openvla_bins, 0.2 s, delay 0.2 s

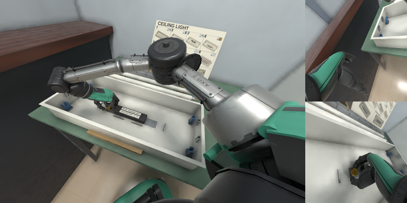R -222 24 509, -9 70 71, 84 -33 43, 32, tips 14 23 124, 24 71 125, 7 70 125, -10 40 62, -22 39 57. L -468 101 238, -10 69 72, 52 65 -56, 96, tips 15 12 123, 21 -106 124, 4 -106 125, -13 -107 122, -28 -104 102. Base. Head -32 37. Camera 426, 10 -69 -72

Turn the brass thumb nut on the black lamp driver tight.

128 128 128 134 79 78 85 128 128 128 128 128 128 128 128 128 128 128 129 128 128 129 128 128 128 128 128 128 255 128 128 128 128 128 128 128 128 128 128 128 128 128 128 128 128 128 128 128 128
